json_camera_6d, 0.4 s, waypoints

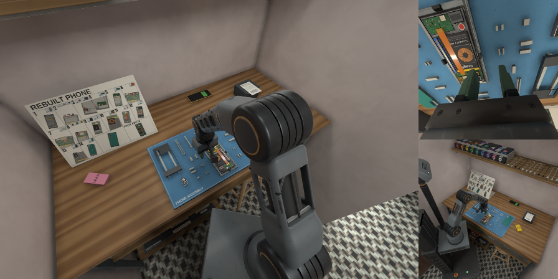R -16 55 738, 1 60 80, -85 42 -31, 40. Base. Head 10 53. Camera 696, 0 -61 -80
{"arm": {"position": [-0.016, 0.055, 0.738], "rotation": [0.520, 0.677, -0.520, -0.854, 0.420, -0.307], "gripper": 0.040}, "base": [0.000, 0.000, 0.000], "head": [0.168, 0.920]}

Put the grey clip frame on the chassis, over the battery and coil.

{"arm": {"position": [-0.172, 0.084, 0.731], "rotation": [0.518, 0.680, -0.519, -0.855, 0.417, -0.307], "gripper": 0.090}, "base": [0.000, 0.000, 0.000], "head": [0.167, 0.920]}
